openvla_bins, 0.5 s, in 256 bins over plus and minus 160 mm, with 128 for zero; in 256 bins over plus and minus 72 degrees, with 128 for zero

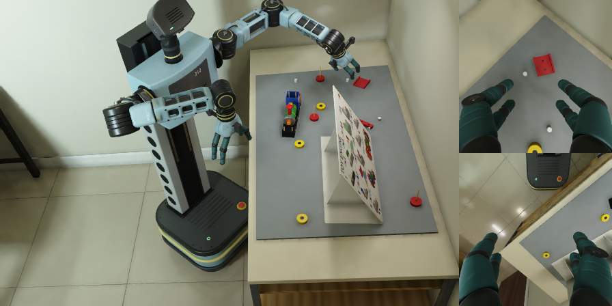R 8 -22 1592, 12 68 72, 66 -60 45, 112, tips 19 -66 131, 19 66 131, -19 66 131, -19 -66 131. L 493 -351 2059, 44 36 82, 65 51 -57, 67, tips 19 42 131, 19 -41 131, -19 -42 131, -19 42 131. Base. Camera 2213, -13 -68 -72

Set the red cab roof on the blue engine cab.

128 128 128 128 128 128 255 128 128 128 128 128 128 128 128 128 128 128 128 181 124 168 114 111 124 155 128 128 128 128 128 128 128 128 128 128 128 128 128 128 128
